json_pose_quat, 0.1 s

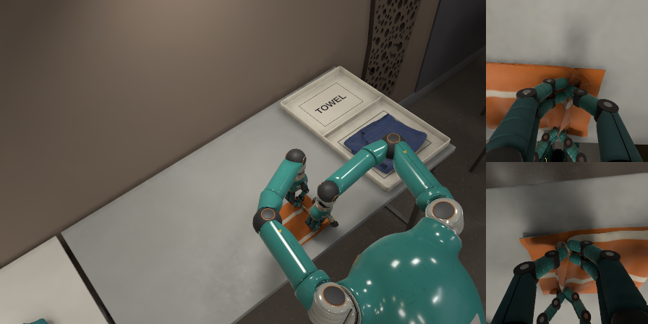R 424 -27 827, 13 4 -99, -1 100 4, 0, tips 0 -7 143, 12 8 145, -12 9 146. L 547 -38 826, -11 2 -99, -1 -100 -2, 0, tips 0 5 143, 12 -7 146, -12 -6 145. Base. Camera -257 657 2367, 55 -32 -77, -57 -82 -7
{"right": {"position": [0.424, -0.027, 0.827], "rotation": [0.065, -0.003, 0.998, 0.019], "gripper": 0.000, "thumb": [0.000, -0.007, 0.143], "index": [0.012, 0.008, 0.145], "middle": [-0.012, 0.009, 0.146]}, "left": {"position": [0.547, -0.038, 0.826], "rotation": [0.011, -0.998, 0.002, 0.056], "gripper": 0.000, "thumb": [0.000, 0.005, 0.143], "index": [0.012, -0.007, 0.146], "middle": [-0.012, -0.006, 0.145]}, "base": [0.000, 0.000, 0.000]}

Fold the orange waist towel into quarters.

{"right": {"position": [0.424, -0.027, 0.826], "thumb": [0.000, 0.004, 0.138], "index": [0.012, -0.001, 0.141], "middle": [-0.012, -0.001, 0.141]}, "left": {"position": [0.548, -0.038, 0.825], "thumb": [0.000, -0.007, 0.137], "index": [0.012, 0.004, 0.141], "middle": [-0.012, 0.005, 0.140]}}
